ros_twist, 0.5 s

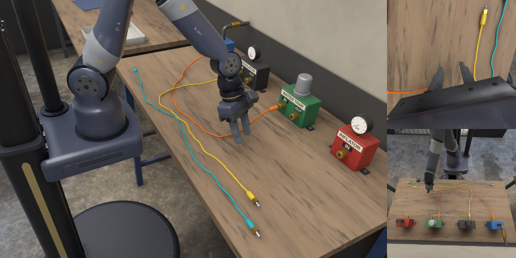R 419 -244 85, 16 -31 -94, -91 -42 -2, 40. Base. Camera -48 -833 673, 36 70 -61, 90 -45 2

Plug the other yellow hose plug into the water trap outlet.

twist: {linear: {x: -0.094, y: -0.210, z: -0.025}, angular: {x: 0.00, y: 0.00, z: -0.53}}
gripper: {position: 0.040}
cmd_vel: {linear: {x: 0.000, y: 0.000}, angular: {z: 0.000}}
